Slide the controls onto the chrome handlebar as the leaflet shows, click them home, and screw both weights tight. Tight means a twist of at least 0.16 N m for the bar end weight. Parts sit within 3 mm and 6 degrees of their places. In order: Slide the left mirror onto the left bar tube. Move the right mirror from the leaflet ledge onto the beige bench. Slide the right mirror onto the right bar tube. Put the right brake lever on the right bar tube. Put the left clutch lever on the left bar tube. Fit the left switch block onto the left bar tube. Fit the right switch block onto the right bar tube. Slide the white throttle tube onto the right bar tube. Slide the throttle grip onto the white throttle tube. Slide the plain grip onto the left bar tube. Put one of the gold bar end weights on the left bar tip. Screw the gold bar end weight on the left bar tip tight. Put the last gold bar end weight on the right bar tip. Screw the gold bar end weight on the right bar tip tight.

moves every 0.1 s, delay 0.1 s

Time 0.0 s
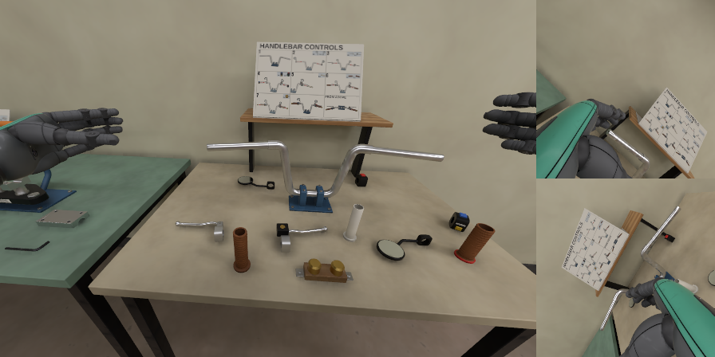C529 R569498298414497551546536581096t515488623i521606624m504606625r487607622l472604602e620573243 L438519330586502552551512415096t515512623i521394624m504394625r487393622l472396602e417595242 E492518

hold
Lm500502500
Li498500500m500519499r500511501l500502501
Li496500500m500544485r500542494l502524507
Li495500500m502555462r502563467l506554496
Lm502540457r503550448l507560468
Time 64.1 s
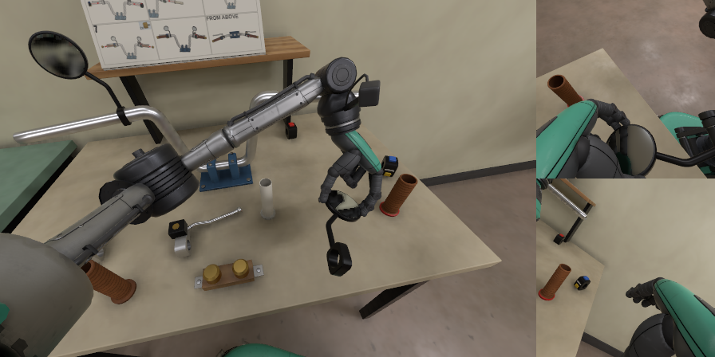C545 R625556278495588547492453588096t515488623i521606624m504606625r487607622l472604602e596590196 L537575308465583457407466512069t515494624i524411626m506411625r490457556l478458551e457551306 E514534

L504513502502523489500e504497500
L503513503501522488500e506502498
L502517504499522488500
L502520505499522488500
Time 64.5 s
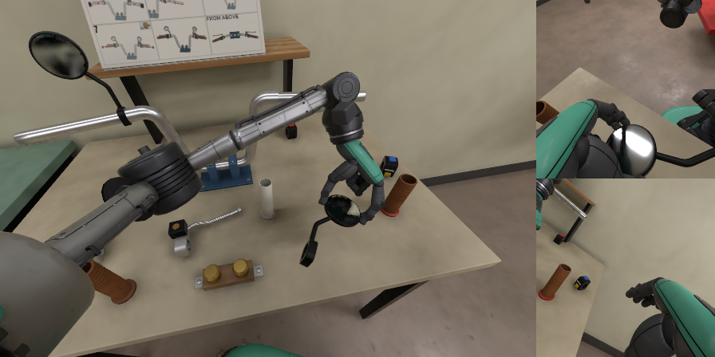C545 R625556278495588547492453588096t515488623i521606624m504606625r487607622l472604602e596590196 L539581310467590470411480541069t515494624i524411626m506411625r490457556l478458551e459551306 E514534

L502528506498520488500
L502533507497518489500
L500534506497514491500
L500528505497510494500
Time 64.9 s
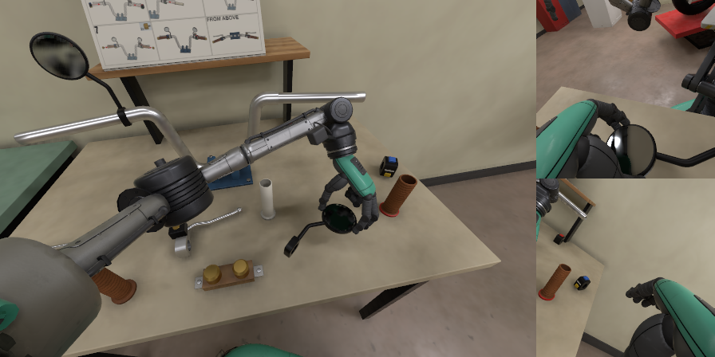C545 R625556278495588547492453588096t515488623i521606624m504606625r487607622l472604602e596590196 L540593312474593476424496564069t515494624i524411626m506411625r490457556l478458551e463555303 E514534

L499517503499505497500
L500506501500502499500
hold
hold
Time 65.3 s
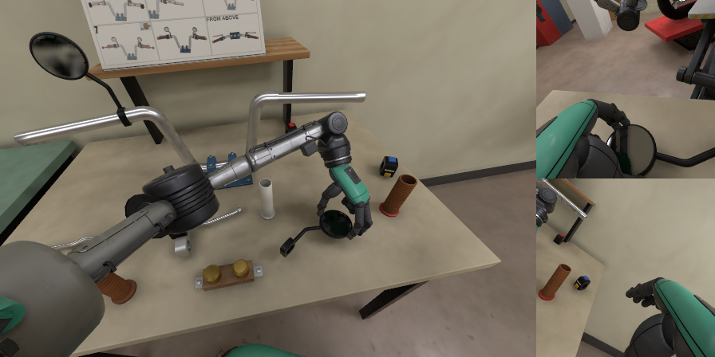C545 R625556278495588547492453588096t515488623i521606624m504606625r487607622l472604602e596590196 L540600313476594476428500569069t515494624i524411626m506411625r490457556l478458551e465558302 E514534

Lt503466495i498517499
hold
hold
hold
L501499500
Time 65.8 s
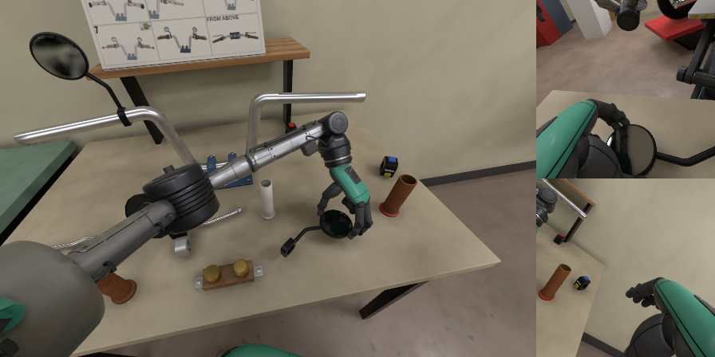C545 R625556278495588547492453588096t515488623i521606624m504606625r487607622l472604602e596590196 L540600313476594476428500569069t516494624i523411626m506411625r490457556l478458551e465558302 E514534

hold
hold
hold
L499506500
L500512500499500500500
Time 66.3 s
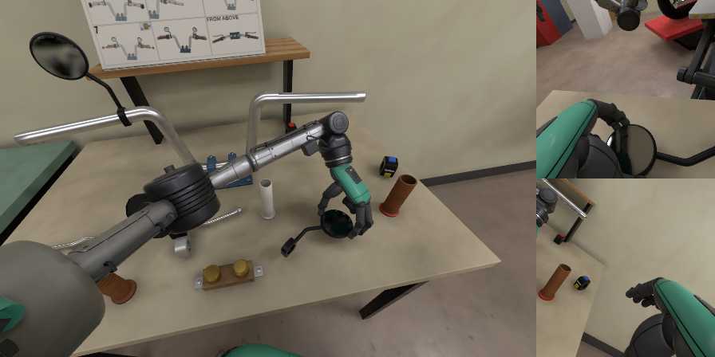C545 R625556278495588547492453588096t515488623i521606624m504606625r487607622l472604602e596590196 L540600313476594476428500569069t516494624i523411626m506411625r490457556l478458551e466558302 E514534

L500515500499500501500
L500512501
L500507501
L500502500
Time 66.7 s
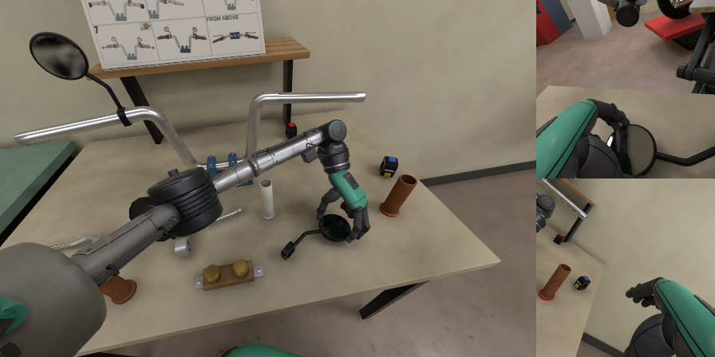C545 R625556278495588547492453588096t515488623i521606624m504606625r487607622l472604602e596590196 L540605313476594475428500569069t516494624i523411626m506411625r490457556l478458551e467560301 E514534

hold
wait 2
L500501500
L500503500
L500504500499500500500
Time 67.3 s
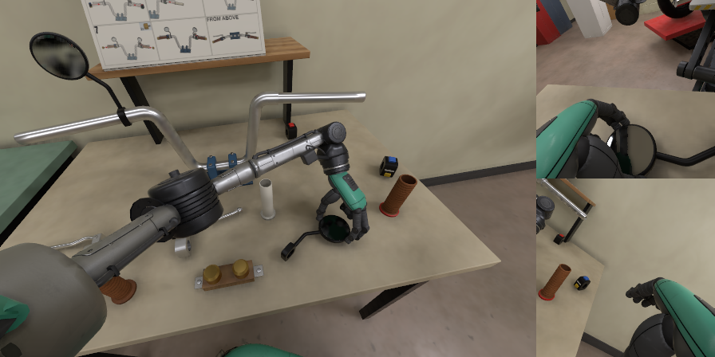C545 R625556278495588547492453588096t515488623i521606624m504606625r487607622l472604602e596590196 L540606314476594475428500569069t516494624i523411626m506411625r490457556l478458551e467560300 E514534

L500504500
L500504499
L500499500
L500499500
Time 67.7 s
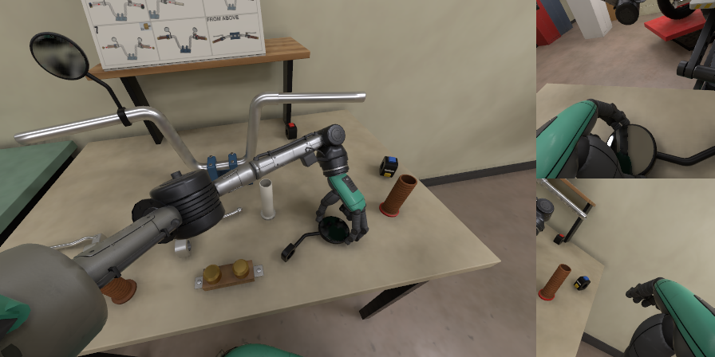C545 R625556278495588547491453588096t515488623i521606624m504606625r487607622l472604602e596590196 L540607314476594474428501569069t516495624i523411626m506411625r490457556l478458551e468560300 E514534

hold
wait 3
Lt501465495m501517497
Ri499500500m500495500r500499500
Ri497500500m500471496r500482501l500495503
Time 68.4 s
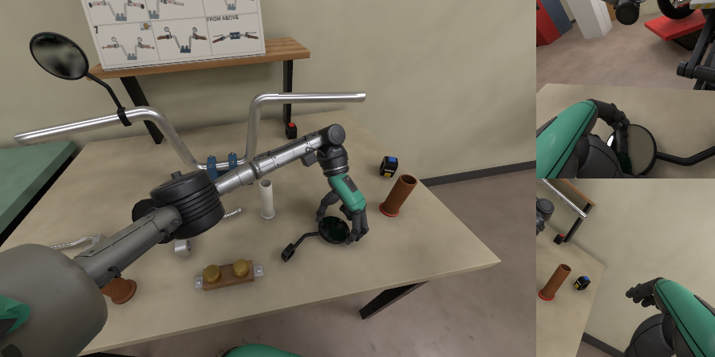C545 R625556278495588547492453588096t515488623i521606624m504606625r487607622l472604602e596590196 L540607314476594474428500569069t516495624i523411626m507411625r490457556l478458551e468560300 E514534

Ri495500500m501447477r501452490l503467506
Rm502448460r502438461l507440489
Ri497500500m502470456r502457450l507444460
Rl502472455
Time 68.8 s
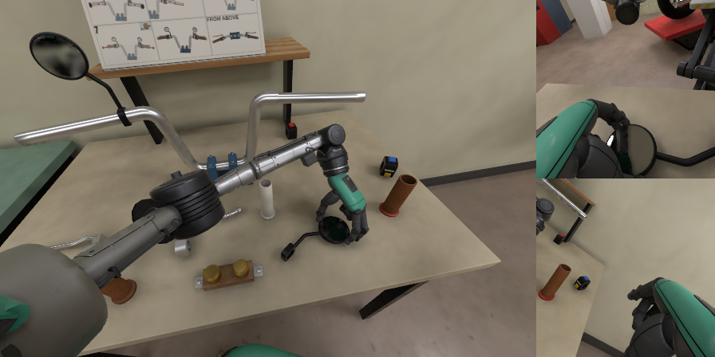C545 R625556278495588547492453588073t515488623i516604624m505548594r489546597l477554601e596590196 L540607314476594474428500569069t516495624i524411626m507411625r490457556l478458551e468560300 E514534

Rm500499489r501498481
Rm500499497l501500492
Rt500502501i500494502r500500495l501500496 Lt501472497i498514499m500514498
Rt500507501i500488501 Lt500489500i499505500m500505500
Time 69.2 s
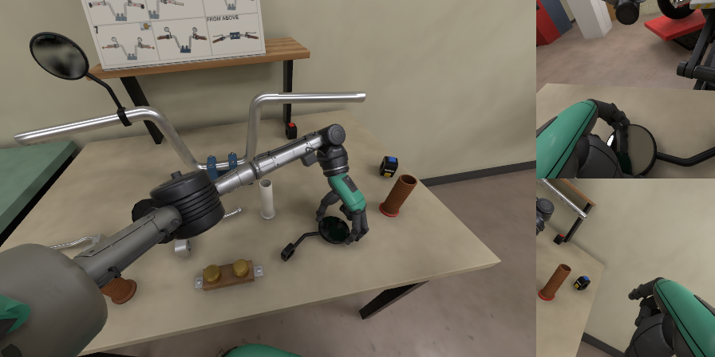C545 R625556278495588547492453588071t515488623i515605624m506544575r490540568l479538563e596590196 L540607314476594474428500569069t516495624i524411626m507411625r490457556l478458551e468560300 E514534

Rt500512501i500486501 Lt500501500i500499500m500499500
Rt500514501i500489500 Lt500501500i500499500m500499500
Ri500491500 Lt500501500i500498500m500498500
Ri500495500 Lt500501500i500498500m500498500
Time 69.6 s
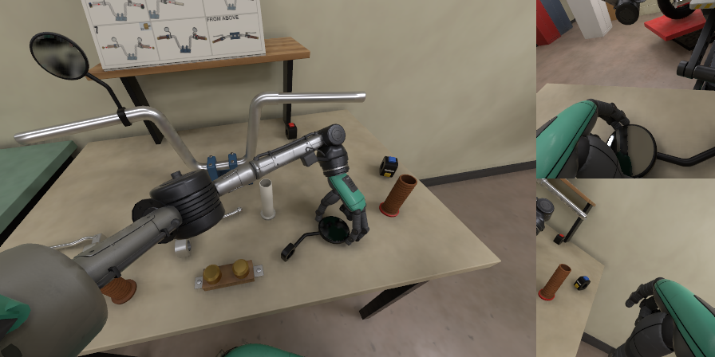C545 R625556278495588547492453588049t515502627i515589626m506543575r490540566l479539560e596590196 L540607314476594474428500569073t515497624i524409625m507409625r490457556l478458551e468560300 E514534

Rt500503498i500496500 Lt500505500i500495500m500495500r500501501l500500501
Rt500500499i500499500 Lt500510500i500490500m500491500r500502504l501502503
Rt500509500i500488499m500500499r500500499l500500499 Lt500511500i500490500m500489500l501503504
Rt500501500i500499500m500501500r500501500 Lm500493500r500501506l500501503
